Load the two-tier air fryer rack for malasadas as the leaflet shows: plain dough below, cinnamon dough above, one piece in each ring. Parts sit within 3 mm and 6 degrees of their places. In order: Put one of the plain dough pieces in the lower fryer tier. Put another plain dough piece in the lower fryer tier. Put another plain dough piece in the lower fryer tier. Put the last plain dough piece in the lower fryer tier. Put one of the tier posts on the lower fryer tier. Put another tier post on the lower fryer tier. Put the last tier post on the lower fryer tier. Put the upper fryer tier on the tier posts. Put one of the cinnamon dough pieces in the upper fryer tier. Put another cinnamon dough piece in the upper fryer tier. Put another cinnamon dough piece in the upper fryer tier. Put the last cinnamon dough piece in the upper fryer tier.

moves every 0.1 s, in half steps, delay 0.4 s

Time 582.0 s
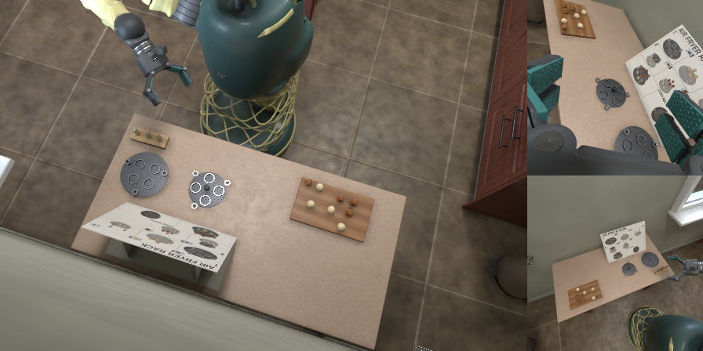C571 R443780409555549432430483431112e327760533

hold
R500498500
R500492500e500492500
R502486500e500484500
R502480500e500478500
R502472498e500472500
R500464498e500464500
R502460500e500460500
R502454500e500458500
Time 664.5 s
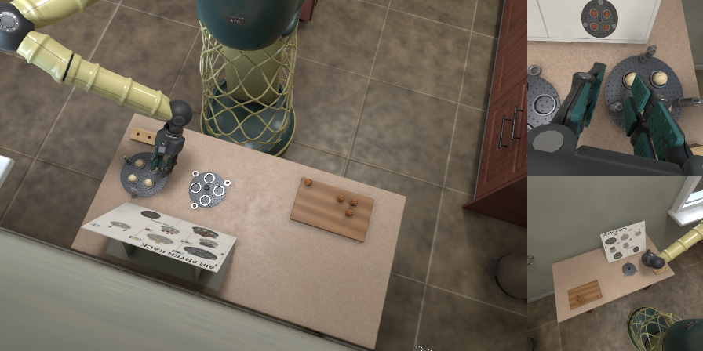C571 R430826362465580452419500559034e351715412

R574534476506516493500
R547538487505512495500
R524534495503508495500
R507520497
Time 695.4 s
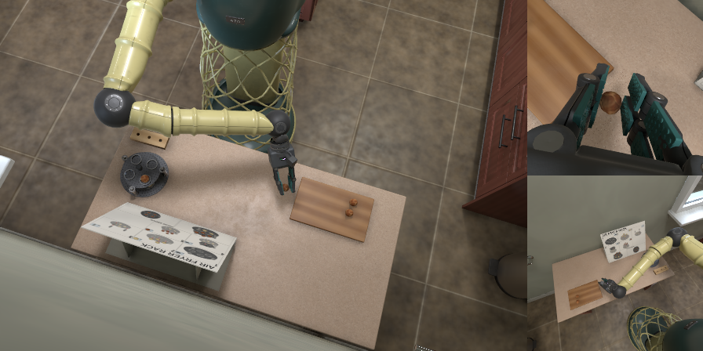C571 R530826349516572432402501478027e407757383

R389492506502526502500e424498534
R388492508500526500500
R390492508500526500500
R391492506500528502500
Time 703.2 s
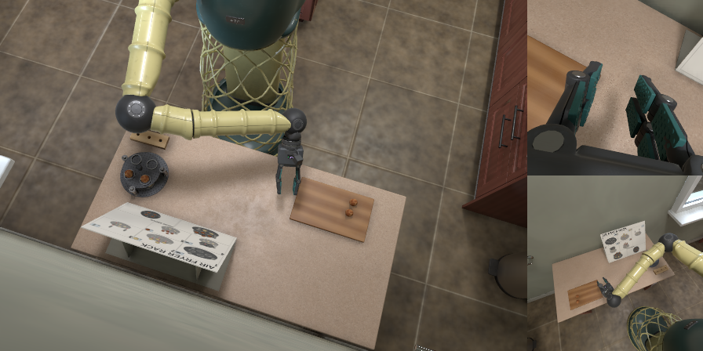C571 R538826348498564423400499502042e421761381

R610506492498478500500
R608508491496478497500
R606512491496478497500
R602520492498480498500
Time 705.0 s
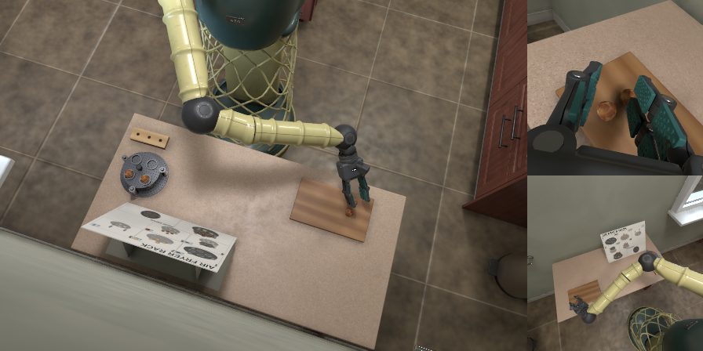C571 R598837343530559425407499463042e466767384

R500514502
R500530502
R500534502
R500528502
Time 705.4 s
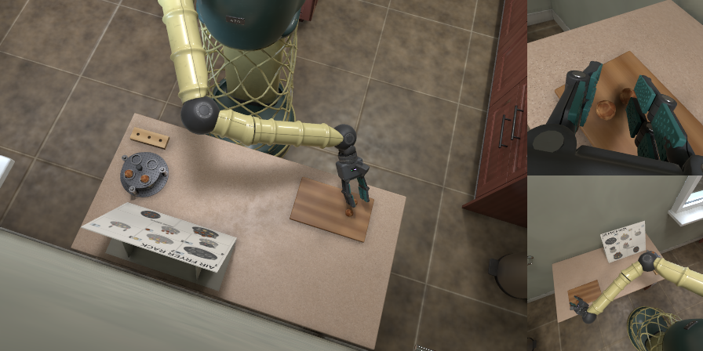C571 R597837343530559425407499463042e466767384

R500516502
hold
hold
R500500500500500500484
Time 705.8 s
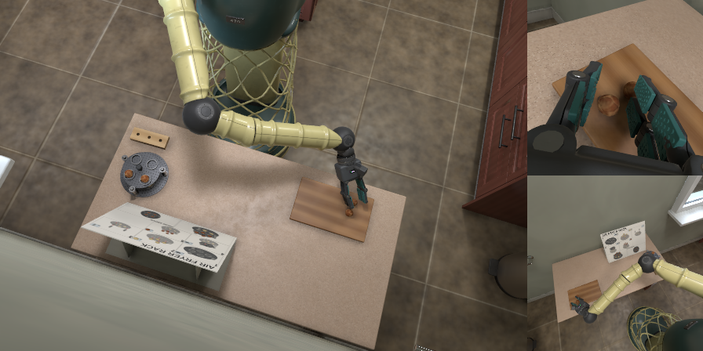C571 R597843343530559425407499463042e467770385

hold
hold
hold
hold
hold
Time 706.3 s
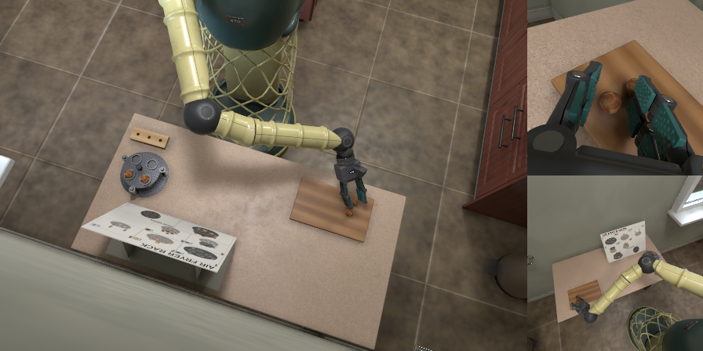C571 R597844343530559425407499463040e467771385

hold
hold
hold
hold
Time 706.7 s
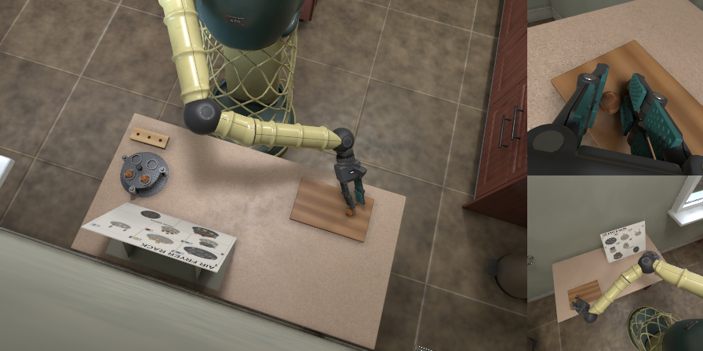C571 R597844343530559425407499463027e467771385

hold
hold
R500486500
R500474500
R500470500
R500474500
R500484500
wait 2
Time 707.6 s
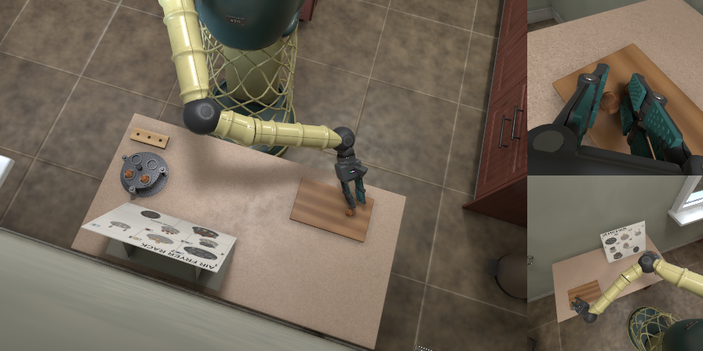C571 R597842343530559425407499463026e466770385

R489482502
R475464503
R444462507502504498500
R414472513502510500500
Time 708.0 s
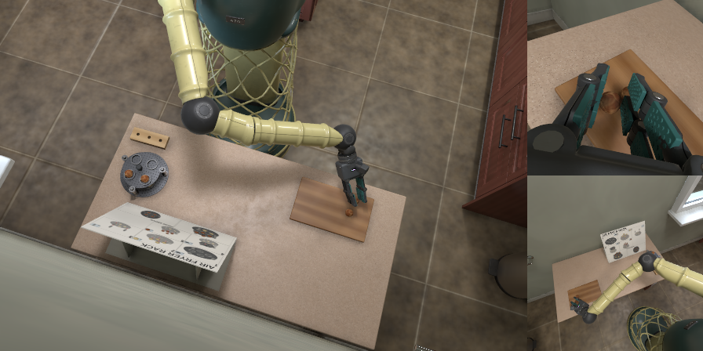C571 R597838343530559425407499463026e466768384

R397480514500512500500
R393486515500512500500e415484489
R391492515502512500500
R391492515502512500500
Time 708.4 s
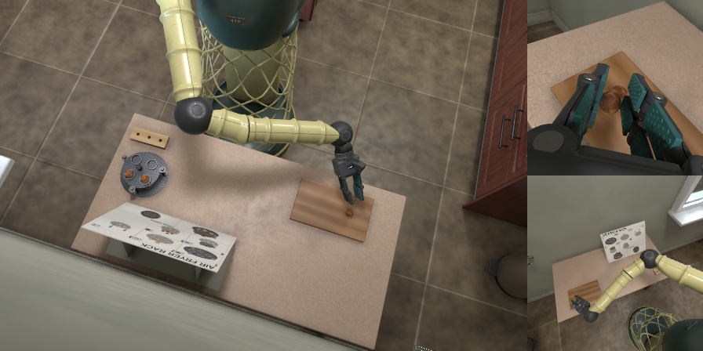C571 R591832344529559425407500464026e459764382

R389494514500514502500
R389494516500514502500
R391494517502512500500
R391496515502512500500
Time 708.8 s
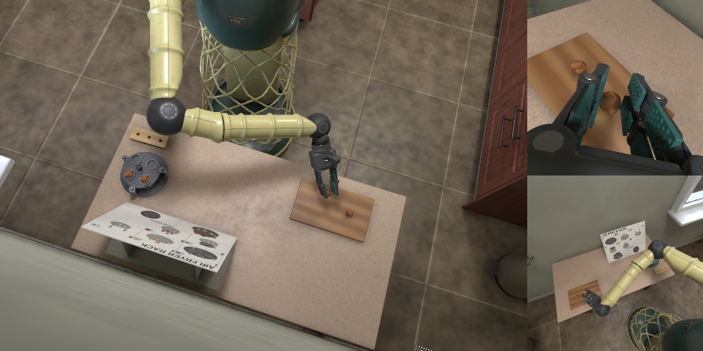C571 R568829348523560423404500472026e440761380

R389496514500514502500
R391496517500514502500
R391496517502514502500
R389494514502514500500
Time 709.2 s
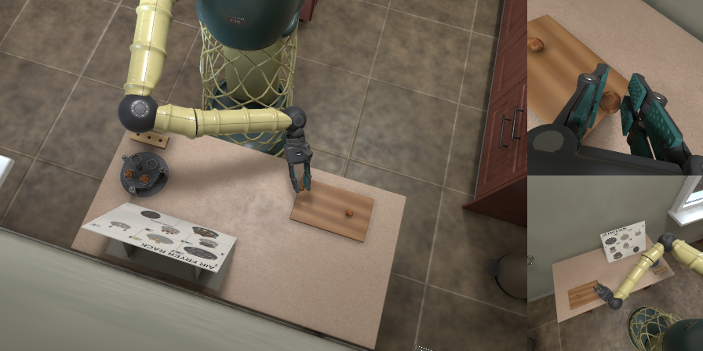C571 R544827351516560422402501480026e421759381

R389494514500512500500
R389494516500512502500
R389494516502514502500
R391496517502514500500
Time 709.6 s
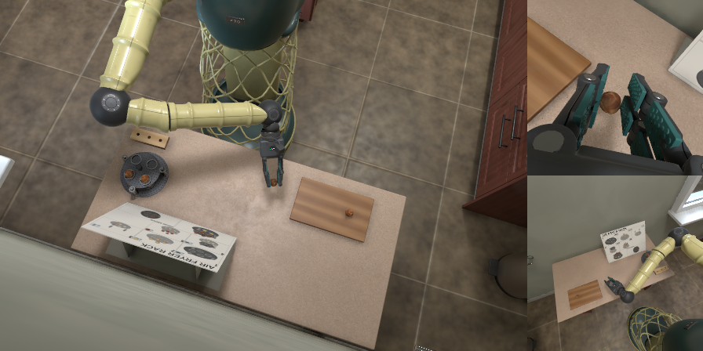C571 R520826355508560421401500490026e401758385

R391496517500512500500
R389494514500512500500
R389494514502514500500
R391494517502514502500
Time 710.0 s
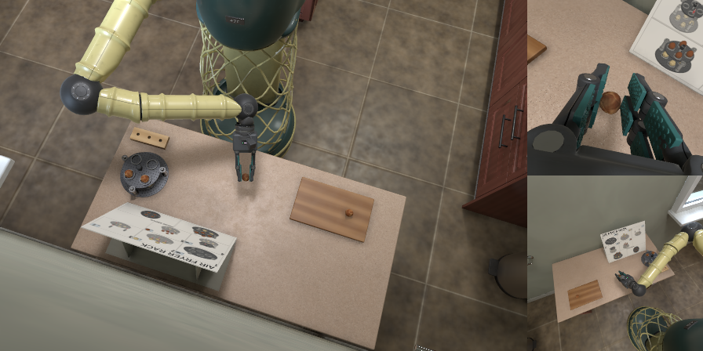C571 R496824359501561421400500499026e381755392

R392494517500512502500
R391494517500512500500
R391494517502512500500
R391492515502512500500
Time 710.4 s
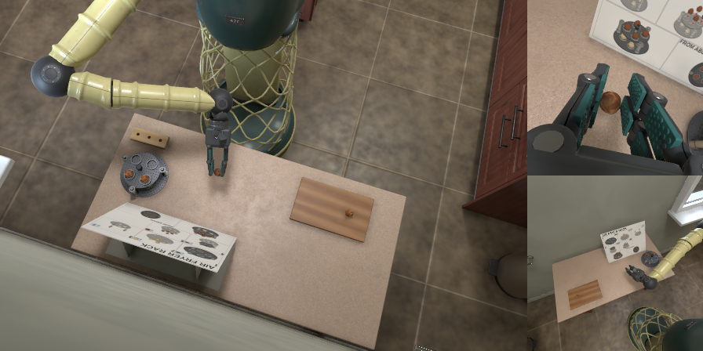C571 R471823362494561421400501508026e361751405

R392496517500514500500
R392500517500514502500
R397508516500512502500
R405518514502510500500
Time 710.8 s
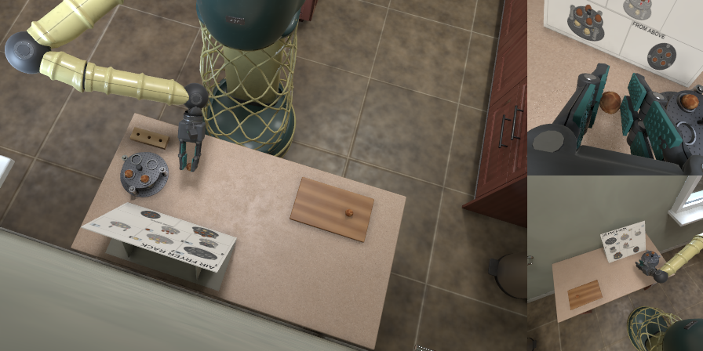C571 R447821366487562422401500516026e342746421

R433526511502508500500
R464528507500506500500
R487518502
R498506500
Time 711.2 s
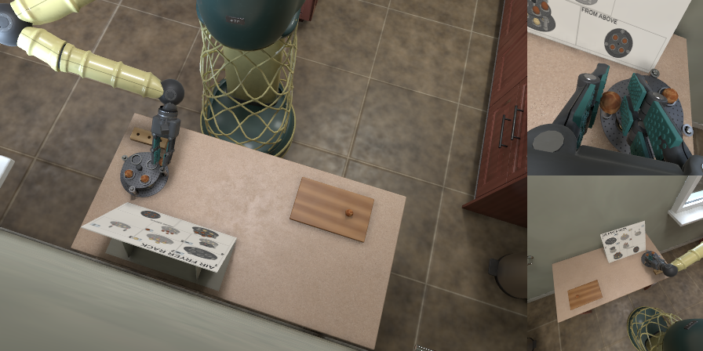C571 R424822370480562424403500526026e327743441

hold
hold
hold
hold
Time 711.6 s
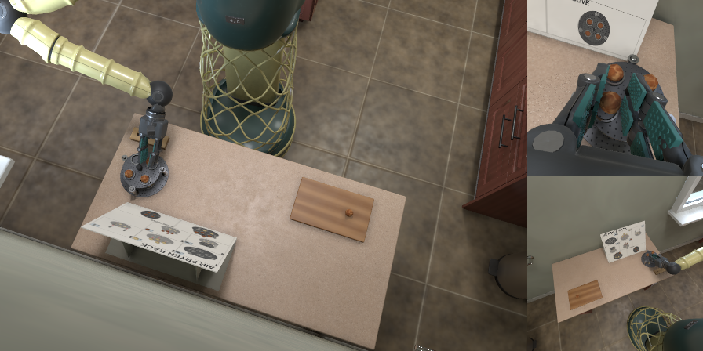C571 R414827371477562425405500530026e323743449

R504498499
R504498499
hold
hold
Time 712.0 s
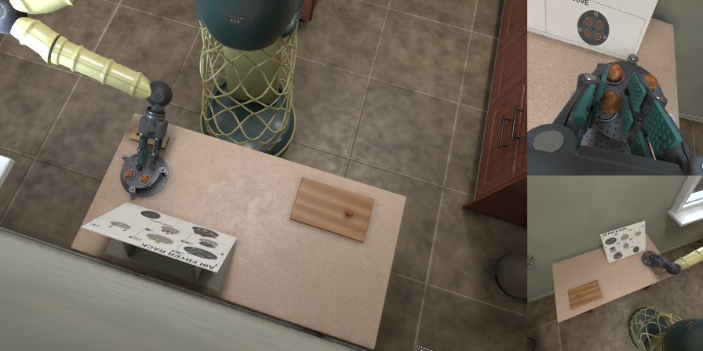C571 R414827371477562425405500530026e323743449

R500512500
R498524502
R498528502
R500526502
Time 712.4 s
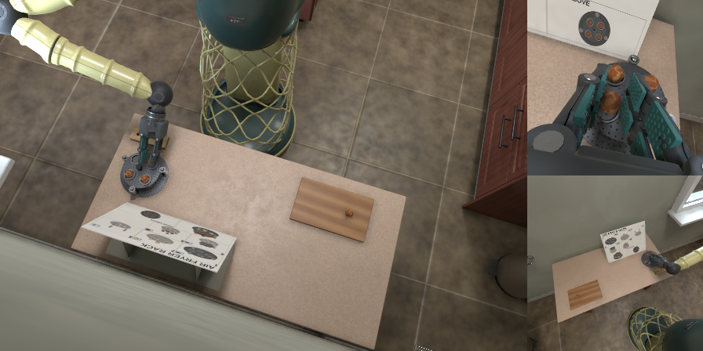C571 R414827371477562425405500530026e323743449

R502516500
R502504500
hold
hold
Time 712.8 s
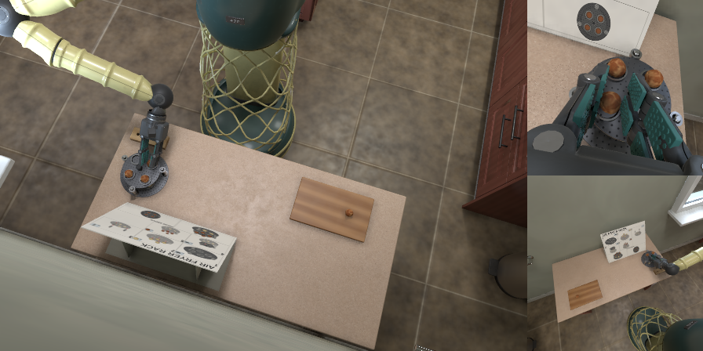C571 R414832371477562425405500530026e324745448

R500500500500500500508
hold
hold
R502500500
hold
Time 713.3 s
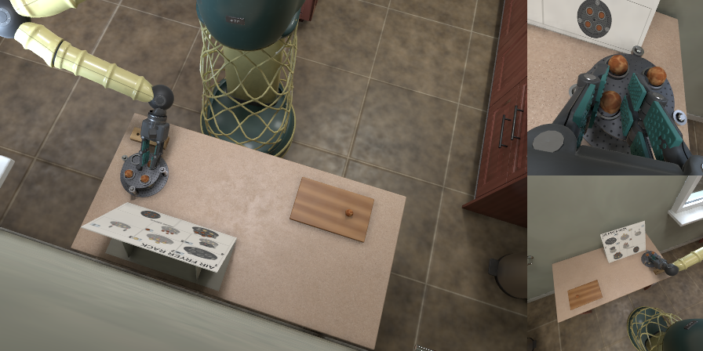C571 R414833371477562425405500530027e324746448

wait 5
R500500502
hold
R500498500
hold
R500488500
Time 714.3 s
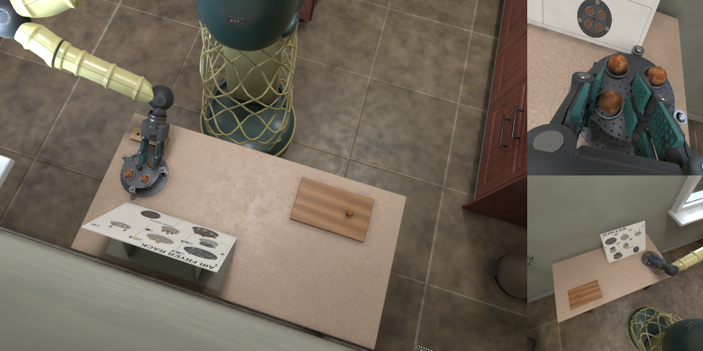C571 R414833371477562425405500530035e324746448

R502468500
R519454496500498500500
R551452490500494500500
R579464481500488502507
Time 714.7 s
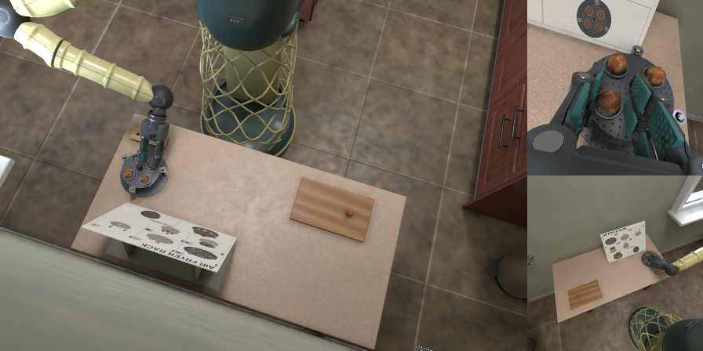C571 R414833371477562425405500530035e324746448

R599484477500484502500
R605498476500482500500
R604504478500482500500
R604504478500482500500
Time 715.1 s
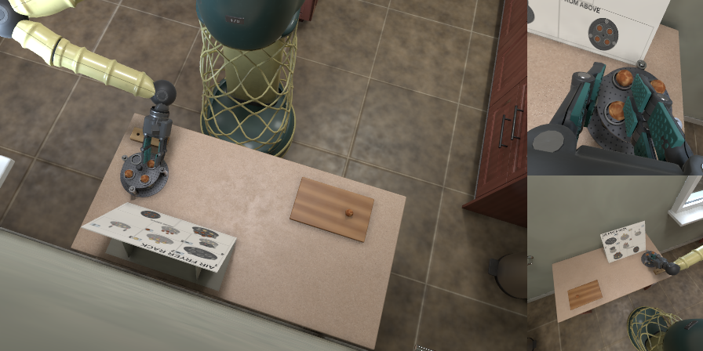C571 R421823370479562424404500527035e325743445

R606504479498482500500
R606504479498482500500
R604504478500482500500e566518438
R604502480500480498500e564516446
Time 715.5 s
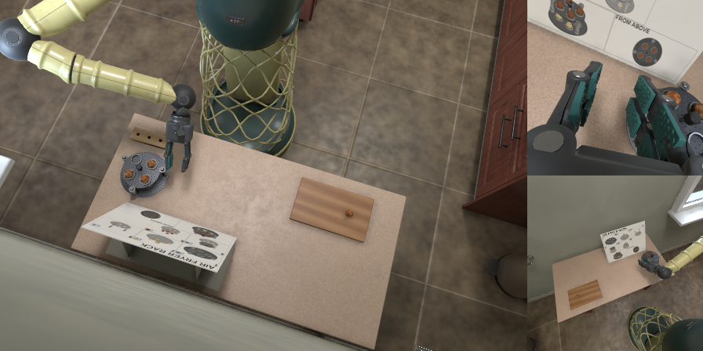C571 R443823365489562422401499514042e337744427

R604504480498480498500e570510445
R604504478498482500500e575506444
R604504478500482500500e573508450
R604504478500480500500
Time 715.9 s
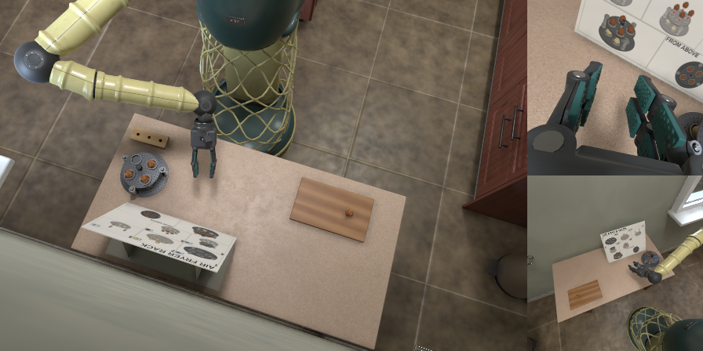C571 R466824360499561421400499500042e352747411

R602504480498480498500
R604502480498482498500
R604502480500482500500
R604504478500480500500
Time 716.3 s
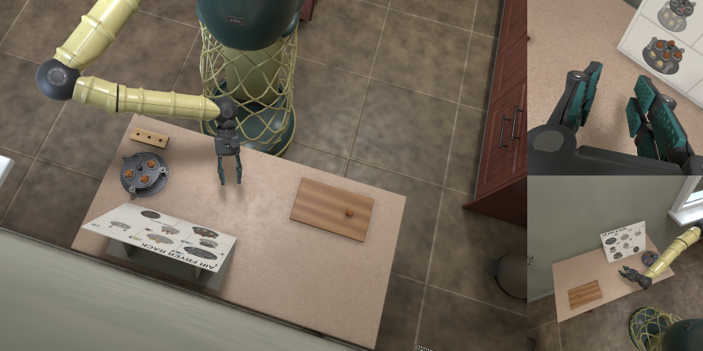C571 R489825355510561421401499487042e368749399

R604504478498480500500
R602504480498482498500
R602504480500482498500
R602504480500480500500
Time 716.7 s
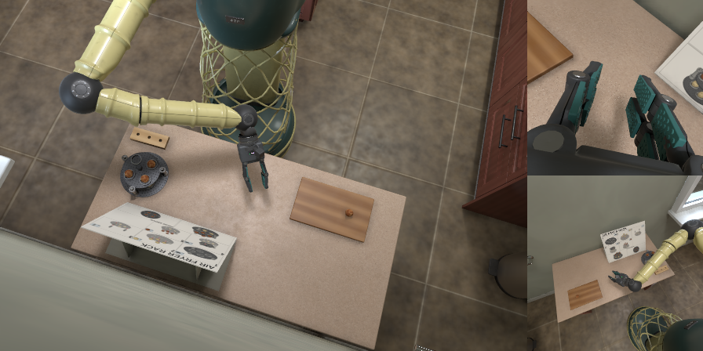C571 R512826350521561423404499473042e385750390

R602502480500480500500
R602502478498482498500
R602504478498482498500
R602504480500480500500
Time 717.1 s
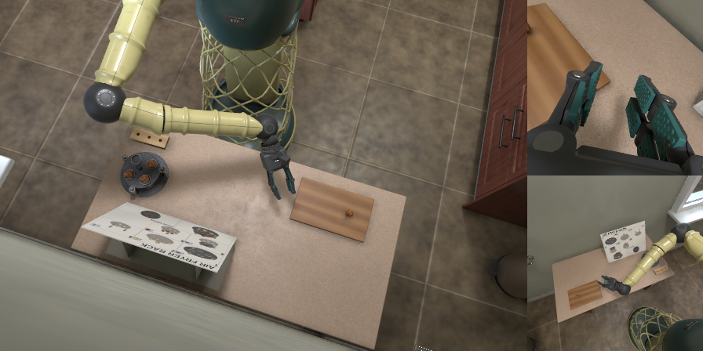C571 R535827345532560427408500460042e402751383

R602504480500480500500
R602504480498482498500
R602506480498482498500
R598512479500482500500
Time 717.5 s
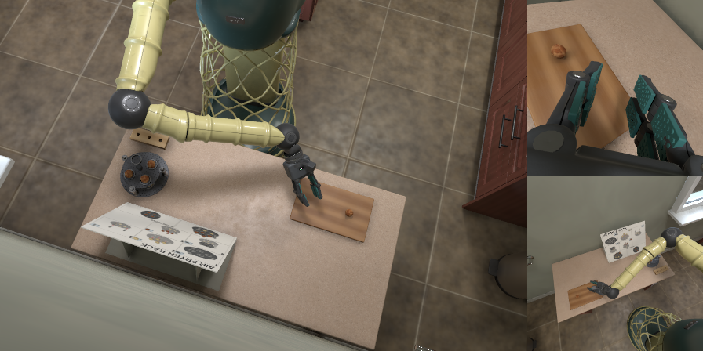C571 R557828340542560431415500448042e419752379

R589522481500482500500
R568532485498484498500
R536536491500490498500
R511528496500494500500
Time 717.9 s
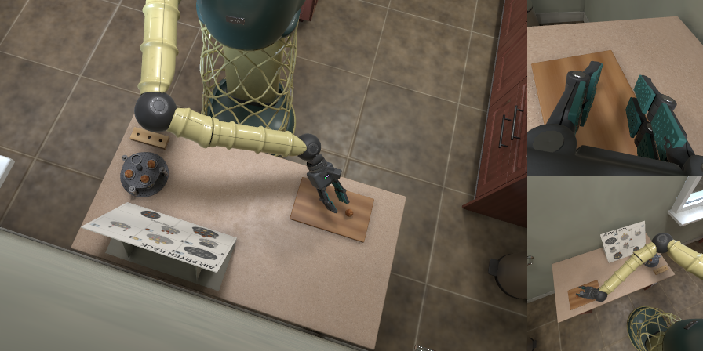C571 R580829336551559437423500437042e437752378

hold
hold
R500500500
hold
